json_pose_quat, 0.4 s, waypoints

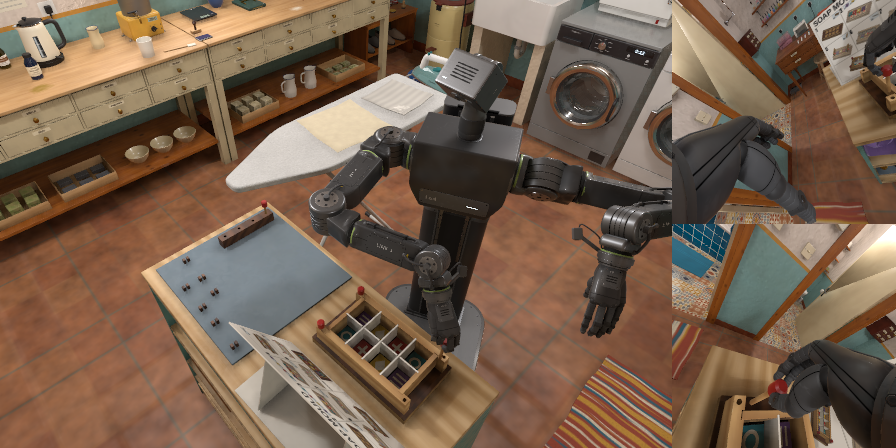R 520 79 996, 2 1 -100, 80 60 2, 14, tips 13 26 104, 20 52 105, 5 52 105, -8 36 47, -18 35 43. L 418 343 1117, 0 0 -100, -100 0 0, 81, tips 13 10 103, 18 -89 104, 3 -90 105, -11 -90 102, -24 -88 86. Base. Camera 1139 77 1936, -66 -29 -70, -38 93 -2
{"right": {"position": [0.520, 0.079, 0.996], "rotation": [0.005, 0.450, 0.893, 0.010], "gripper": 0.014, "thumb": [0.013, 0.026, 0.104], "index": [0.020, 0.052, 0.105], "middle": [0.005, 0.052, 0.105], "ring": [-0.008, 0.036, 0.047], "little": [-0.018, 0.035, 0.043]}, "left": {"position": [0.418, 0.343, 1.117], "rotation": [0.001, 0.708, -0.707, -0.001], "gripper": 0.081, "thumb": [0.013, 0.010, 0.103], "index": [0.018, -0.089, 0.104], "middle": [0.003, -0.090, 0.105], "ring": [-0.011, -0.090, 0.102], "little": [-0.024, -0.088, 0.086]}, "base": [0.000, 0.000, 0.000]}

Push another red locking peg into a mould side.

{"right": {"position": [0.505, 0.086, 0.996], "rotation": [0.004, 0.445, 0.895, 0.016], "gripper": 0.000, "thumb": [0.013, 0.034, 0.102], "index": [0.020, 0.048, 0.104], "middle": [0.005, 0.047, 0.103], "ring": [-0.009, 0.036, 0.047]}, "left": {"rotation": [0.000, 0.708, -0.707, -0.001]}}
